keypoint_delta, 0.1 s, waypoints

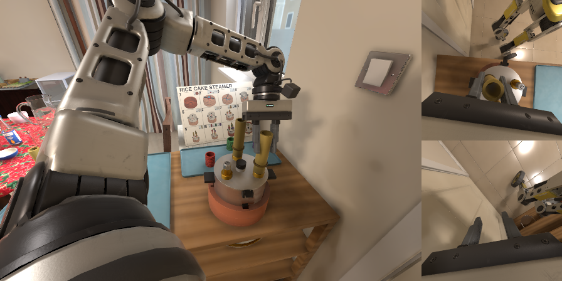R 387 297 -345, 0 100 0, -97 0 24, 44. L 140 251 355, 1 91 -42, -100 -1 -5, 32. Base. Head 55 33. Camera 491, 0 54 84, 100 0 0

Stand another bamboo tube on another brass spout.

R501500501499501500499501499 L500499499484502502516502502 B500500500 E498500
